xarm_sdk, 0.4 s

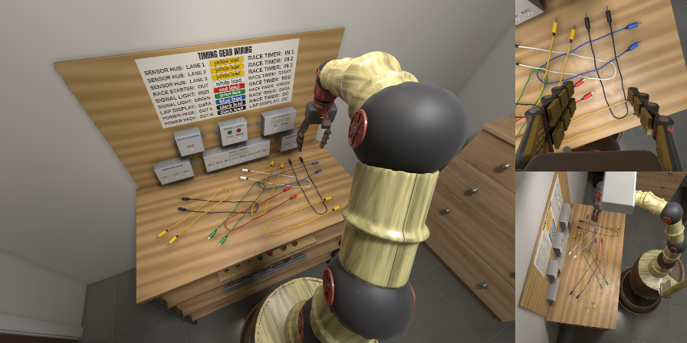R 545 -264 250, 7 -3 -100, -34 -94 0, 76. Base. Head -22 48. Camera 49 159 777, 62 -25 -74, -37 -93 0
arm.set_servo_cartesian([544.8, -263.7, 250.2, 179.8, -4.4, -19.6])
arm.set_gripper_position(491)
base.move(0.0, 0.0, 0.0)
head.move(-21.7, 47.8)

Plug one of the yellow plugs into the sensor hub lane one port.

arm.set_servo_cartesian([612.0, -244.3, 179.0, 180.1, -7.4, -29.5])
arm.set_gripper_position(182)
base.move(0.2, 0.0, 0.0)
head.move(-21.5, 47.9)
